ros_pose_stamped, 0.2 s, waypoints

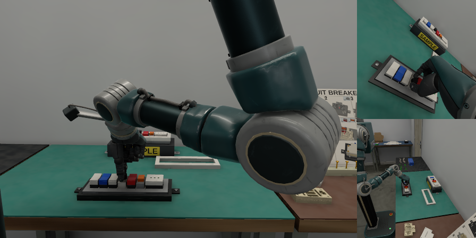R 366 -47 49, 0 0 -100, 100 1 0, 6, tips 16 32 124, 16 61 125, 7 45 63, -10 43 55, -22 42 50. Base. Camera -224 -176 309, 98 -1 -19, -1 -100 2
pose: {position: {x: 0.3660, y: -0.0475, z: 0.0492}, orientation: {x: -0.705, y: -0.710, z: 0.000, w: 0.003}}
gripper: {position: 0.0061}
thumb: {thumb_x: 0.0163, thumb_y: 0.0321, thumb_z: 0.1239}
index: {index_x: 0.0162, index_y: 0.0610, index_z: 0.1251}
middle: {middle_x: 0.0066, middle_y: 0.0453, middle_z: 0.0631}
ring: {ring_x: -0.0098, ring_y: 0.0433, ring_z: 0.0554}
little: {little_x: -0.0221, little_y: 0.0417, little_z: 0.0505}
base: {forward: 0.0000, left: 0.0000, turn_left: 0.000}

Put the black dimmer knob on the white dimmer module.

pose: {position: {x: 0.3661, y: -0.0470, z: 0.0525}, orientation: {x: -0.705, y: -0.709, z: 0.002, w: 0.003}}
gripper: {position: 0.0080}
thumb: {thumb_x: 0.0163, thumb_y: 0.0306, thumb_z: 0.1239}
index: {index_x: 0.0162, index_y: 0.0629, index_z: 0.1251}
middle: {middle_x: 0.0066, middle_y: 0.0453, middle_z: 0.0630}
ring: {ring_x: -0.0099, ring_y: 0.0435, ring_z: 0.0552}
little: {little_x: -0.0217, little_y: 0.0417, little_z: 0.0505}
base: {forward: -0.0001, left: 0.0000, turn_left: 0.000}
